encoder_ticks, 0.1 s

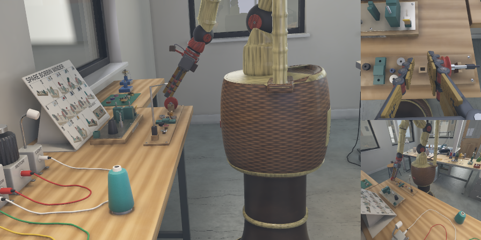R joints 28 -22 69 114 115 22 30, 438 -107 108, 56 9 -82, 17 -99 1, 27. Torso joints 253. Base. Camera -77 1525 471, 27 -92 -28, -96 -26 -7
2366,1798,2834,3342,3361,2301,2395,27,253,0,0,2048

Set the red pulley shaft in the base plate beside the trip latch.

2436,1913,2698,3373,3218,2285,2467,27,253,0,0,2048
